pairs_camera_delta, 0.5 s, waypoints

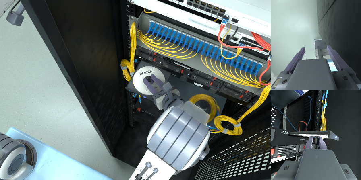R 52 -37 909, -43 -53 73, -88 45 -19, 22. L -220 -159 710, 0 39 92, 90 41 -17, 80. Camera 1219, 0 -39 -92

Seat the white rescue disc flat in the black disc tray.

R: position x=+5 y=+10 z=-15 rotation rx=-2.3 ry=+0.8 rz=-0.4 | L: position x=+1 y=-1 z=+0
